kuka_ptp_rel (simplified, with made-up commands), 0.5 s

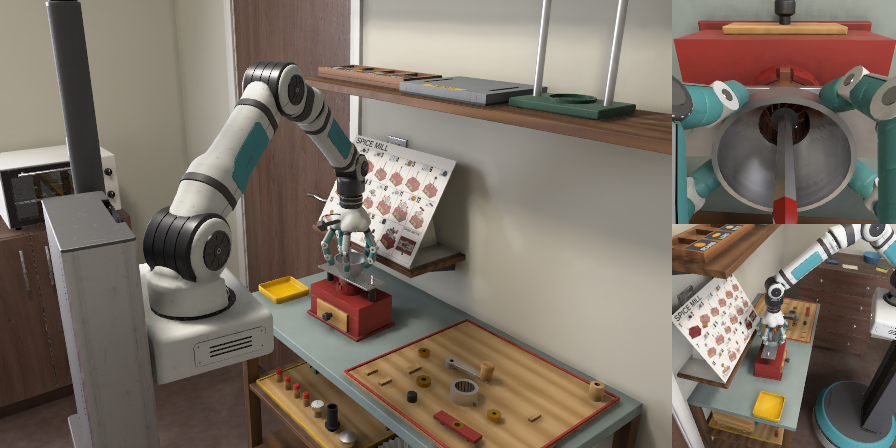R joints -32 44 86 0 50 -15, 575 328 181, 0 0 -100, 68 73 0, 81, tips 0 -48 146, 46 -15 146, 29 39 146, -29 39 146, -46 -15 146. Torso joints 811. Camera -193 -948 818, 46 82 -34, 87 -49 0

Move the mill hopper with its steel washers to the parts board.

PTP_REL {A1 0.01, A2 -2.47, A3 -0.22, A4 0.00, A5 2.68, A6 -0.02}
GRIP(65.8)
SET_thumb({thumb_x 0.0, thumb_y -11.2, thumb_z 4.7})
SET_index({index_x 13.9, index_y -4.4, index_z 8.2})
SET_middle({middle_x 8.4, middle_y 12.1, middle_z 8.2})
SET_ring({ring_x -8.5, ring_y 12.7, ring_z 8.3})
SET_little({little_x -14.0, little_y -4.1, little_z 8.4})
